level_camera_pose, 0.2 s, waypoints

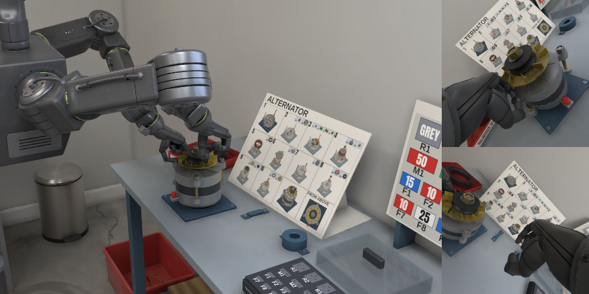R -19 574 1283, 0 100 0, 78 0 62, 13, tips 14 21 90, 14 57 92, 6 37 62, -8 33 56, -18 33 50. L -131 682 1492, 4 100 -3, -96 4 -26, 3, tips 17 -28 90, 15 -51 93, 6 -38 53, -8 -35 47, -18 -35 43. Base. Camera 795, 0 39 92, 100 0 0
R495644571500600500578500562013t500500500i500500500m500500500r500500500l500500500 L467670623504600497404504474003t500500500i500500500m500500500r500500500l500500500 B500500500

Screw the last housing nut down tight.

R495643571t500500501i500501500r500500499l501500499 L467671623504600497415502447005t500501500i500497500l501501501
